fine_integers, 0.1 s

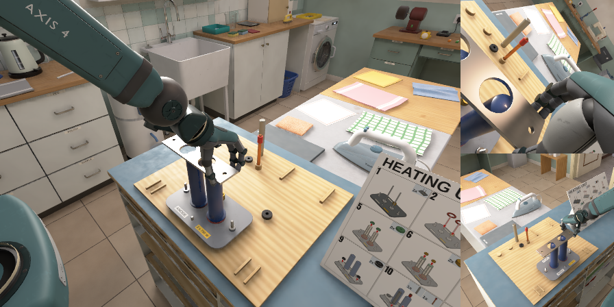R 495 -64 212, 0 -14 -99, 100 3 0, 52, tips 15 12 125, 24 79 125, 7 79 125. Base. Camera 204 -392 592, 55 58 -60, 72 -69 -2
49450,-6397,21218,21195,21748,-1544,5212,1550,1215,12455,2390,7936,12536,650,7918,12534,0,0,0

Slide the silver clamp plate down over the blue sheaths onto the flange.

49490,-6937,21213,21154,21714,-1588,3741,1720,3926,11936,2270,6495,12322,608,6380,12142,-2,0,0
